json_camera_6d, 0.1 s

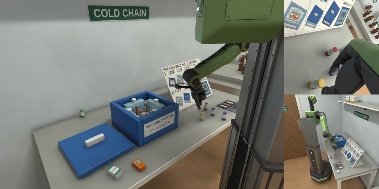R 325 60 987, 28 92 27, 44 -37 82, 20, tips 15 22 124, 15 72 125, 6 43 74, -10 40 66. Base. Camera 548, -4 -92 -39
{"arm": {"position": [0.325, 0.060, 0.987], "rotation": [-0.852, 0.109, 0.512, 0.443, -0.370, 0.817], "gripper": 0.020, "thumb": [0.015, 0.022, 0.124], "index": [0.015, 0.072, 0.125], "middle": [0.006, 0.043, 0.074], "ring": [-0.010, 0.040, 0.066]}, "base": [0.000, 0.000, 0.000]}

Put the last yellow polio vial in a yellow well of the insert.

{"arm": {"position": [0.340, 0.064, 0.989], "rotation": [-0.832, 0.158, 0.531, 0.445, -0.382, 0.810], "gripper": 0.021, "thumb": [0.015, 0.022, 0.124], "index": [0.015, 0.072, 0.125], "middle": [0.006, 0.043, 0.074], "ring": [-0.010, 0.040, 0.066]}, "base": [0.000, 0.000, 0.000]}
